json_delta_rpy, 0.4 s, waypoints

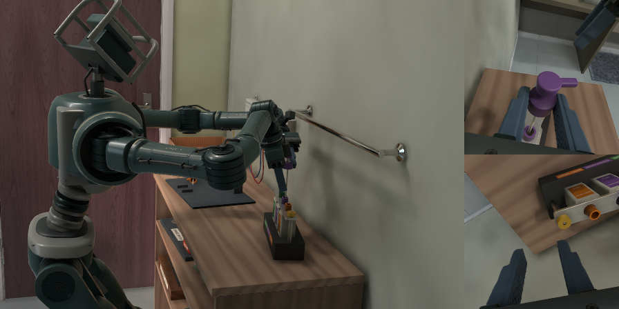R 506 -198 245, 32 2 -95, 26 96 11, 36. L 585 -39 257, -9 -87 -49, -100 10 0, 27. Base. Camera -46 -1569 689, 28 93 -24, 96 -27 5

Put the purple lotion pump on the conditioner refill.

{"right": {"position": {"x": 0.5, "y": 0.5, "z": -0.8}}, "left": {"position": {"x": -0.9, "y": -0.4, "z": -53.4}, "rotation": {"roll": 0.7, "pitch": 0.0, "yaw": 0.3}, "grip": 0.21}, "base": {"forward": -0.5, "left": 0.1, "turn_left": 0.0}}
